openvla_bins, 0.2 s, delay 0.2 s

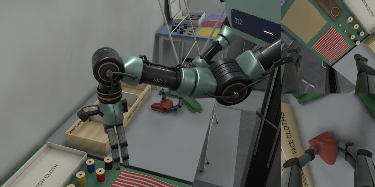R 148 56 1443, -41 67 61, 81 58 -9, 46, tips 0 -32 146, 12 31 147, -12 31 146. L -73 140 740, 1 87 50, -34 -46 82, 126, tips 0 75 145, 12 -74 147, -12 -74 147. Base. Camera 800, -1 -87 -50

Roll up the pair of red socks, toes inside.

126 128 128 129 126 131 64 128 133 127 128 124 127 128 124 127 128 128 128 128 128 128 255 128 128 128 128 128 128 128 128 128 128 128 128
